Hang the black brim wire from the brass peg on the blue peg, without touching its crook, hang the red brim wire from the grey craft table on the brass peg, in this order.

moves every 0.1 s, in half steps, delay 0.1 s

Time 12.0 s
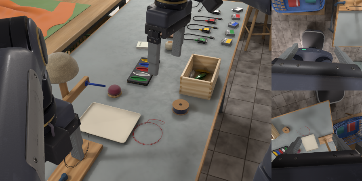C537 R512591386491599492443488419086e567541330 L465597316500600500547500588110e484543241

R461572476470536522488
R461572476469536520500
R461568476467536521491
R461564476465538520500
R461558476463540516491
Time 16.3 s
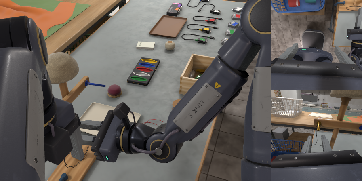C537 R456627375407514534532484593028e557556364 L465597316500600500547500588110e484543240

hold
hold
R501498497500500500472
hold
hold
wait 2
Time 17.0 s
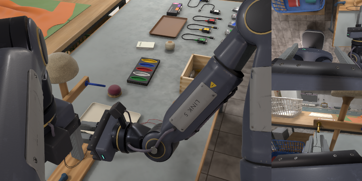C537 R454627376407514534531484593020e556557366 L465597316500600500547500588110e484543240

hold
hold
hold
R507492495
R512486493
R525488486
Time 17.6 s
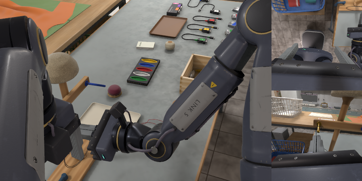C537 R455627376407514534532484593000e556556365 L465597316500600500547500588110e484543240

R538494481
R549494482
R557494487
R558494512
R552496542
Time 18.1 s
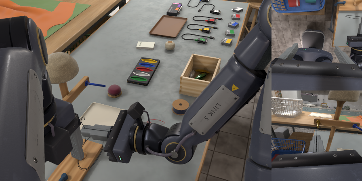C537 R464625373407514534531484593000e562551355 L465597316500600500547500588110e484543240

R545498562
R538498573
R536498578
R530498574
R521498567e512514521
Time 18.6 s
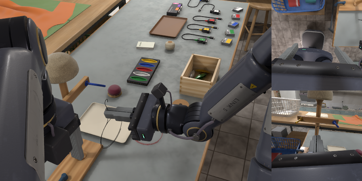C537 R477625389407514534531483594000e566548350 L465597316500600500547500588110e484543241

R506498555
R492500541
R481500524
R488498509
hold
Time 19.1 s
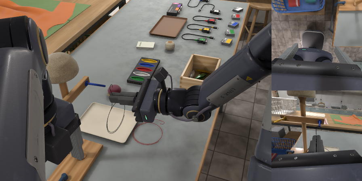C537 R478625404407514534531484594000e568552356 L465597316500600500547500588110e484543240

R500498496
hold
hold
hold
hold
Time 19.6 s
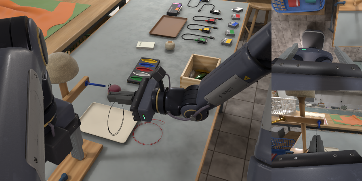C537 R477625404407514534531483593000e568552357 L465597316500600500547500588110e484543240

hold
R489498504
R476500511
R468502512
R469500509
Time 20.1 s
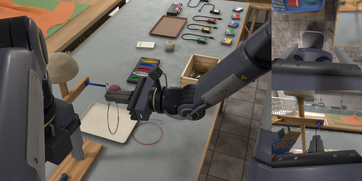C537 R475625405407514534531484593000e568554359 L465597316500600500547500588110e484543240

R471500509
R473502508
R483504506
R492506501
R497504499
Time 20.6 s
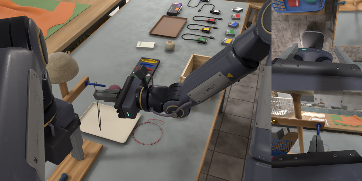C537 R467627408407514534531484594000e565557365 L465597316500600500547500588110e484543240

hold
R501498497
hold
hold
hold
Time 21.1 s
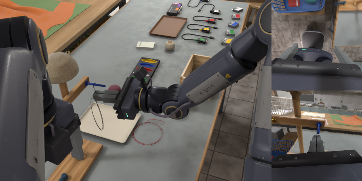C537 R467627409407514534531484593000e565558366 L465597316500600500547500588110e484543240

hold
hold
R501498497500500500526
hold
hold
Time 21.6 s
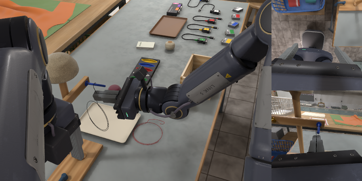C537 R467627409407514534531484593000e565558366 L465597316500600500547500588110e484543240

hold
hold
hold
hold
R500506494499500498500
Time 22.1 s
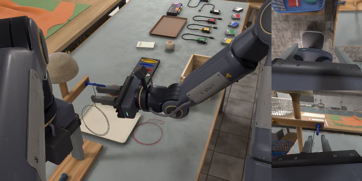C537 R467626409407513534532483593026e565558366 L465597316500600500547500588110e484543241

R500498496
hold
hold
hold
hold
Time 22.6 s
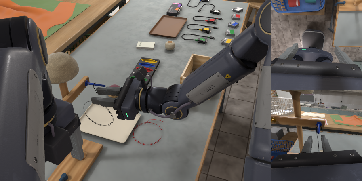C537 R467627409407514534532484593026e565558366 L465597316500600500547500588110e484543240

hold
R525498486505500496500
R551500476512498491500
R567504475519494482500
R571512479526490473500
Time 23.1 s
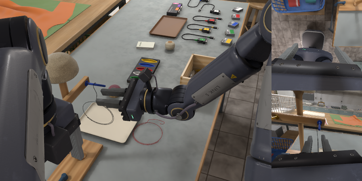C537 R472628406407516534531479593026e566555362 L465597316500600500547500588110e484543240

R559522493535480463500
R542532510544472453500
R530538523547466450500
R524536525548462452500
R522536524547460454500
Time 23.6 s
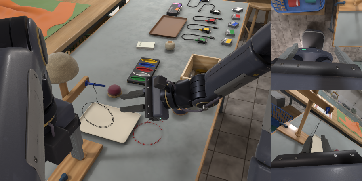C537 R486635407411538525498442582026e567550354 L465597316500600500547500588110e484543241

R521534522544458458500
R520534525545454460500
R521536526545452460500
R523536526543450460500
R523534526541448461500
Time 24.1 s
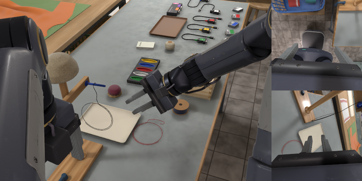C537 R491645414424564513445427539026e566553359 L465597316500600500547500588110e484543240

R523532526537448462500
R523532526536446465500
R524532525534444466500
R524532525532444465500e483520528
R523532526528440466500
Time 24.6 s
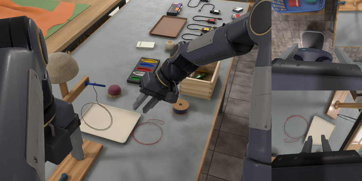C537 R497654422446584505418448478026e561557365 L465597316500600500547500588110e484543240

R523530528525438465500
R525530527523438466500
R525530527520438467500
R526530529515434466500
R526530529511434468500
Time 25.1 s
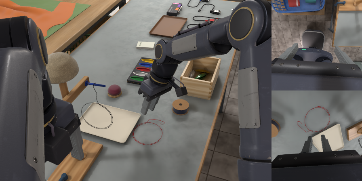C537 R504663430473596502436484425026e555564373 L465597316500600500547500588110e484543240

R522526524506442472500
R518520519503452475500
R514514514502464482500
R510508509501476487500
R506502504502488493500
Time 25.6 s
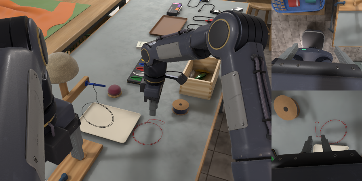C537 R509670437497600500479499402026e548572380 L465597316500600500547500588110e484543240

hold
R501498497
R501498497500500500500
hold
R499500498500500500488
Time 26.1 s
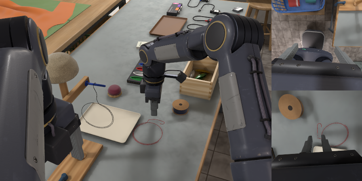C537 R510671438500600500485500401026e547573381 L465597316500600500547500588110e484543240

R499516496501504502500
R500532496501508502500
R503532497500506500500
R501522497
R501514497
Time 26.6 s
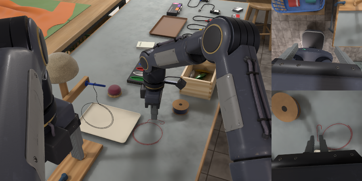C537 R510677438500600500481500402014e546575382 L465597316500600500547500588110e484543240

R501510497
R499508498
R499506498
R501502497
hold
